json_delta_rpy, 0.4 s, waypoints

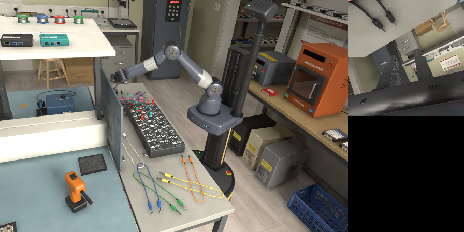R 423 -535 119, -37 -75 -55, 83 -53 16, 29. Base. Camera 1418 873 924, -65 -56 -52, -70 70 12

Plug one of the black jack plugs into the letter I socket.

{"arm": {"position": {"x": -14.7, "y": -22.0, "z": -78.3}, "rotation": {"roll": 5.4, "pitch": 6.9, "yaw": 1.4}}}
